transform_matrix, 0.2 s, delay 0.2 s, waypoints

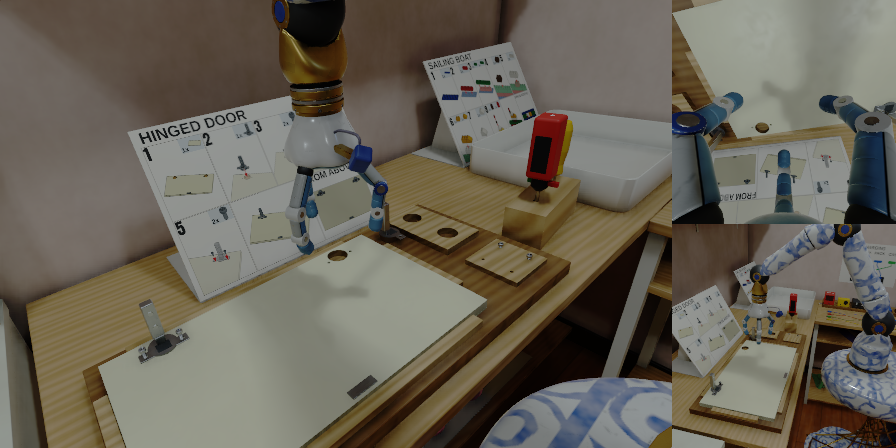R 510 -23 163, 1 0 -100, 67 74 1, 94, tips 0 -59 147, 45 26 147, -47 27 147. Base. Camera 136 256 416, 69 -54 -48, -65 -76 -9
matrix: -0.745 0.667 0.010 0.510 0.667 0.745 0.005 -0.023 -0.004 0.010 -1.000 0.163; gripper: 0.094; thumb: 0.000 -0.059 0.147; index: 0.045 0.026 0.147; middle: -0.047 0.027 0.147
base: 0.000 0.000 0.000

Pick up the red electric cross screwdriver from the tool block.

matrix: -0.655 0.756 0.004 0.490 0.756 0.655 -0.008 -0.121 -0.008 -0.002 -1.000 0.191; gripper: 0.076; thumb: 0.000 -0.046 0.147; index: 0.039 0.022 0.147; middle: -0.039 0.023 0.147
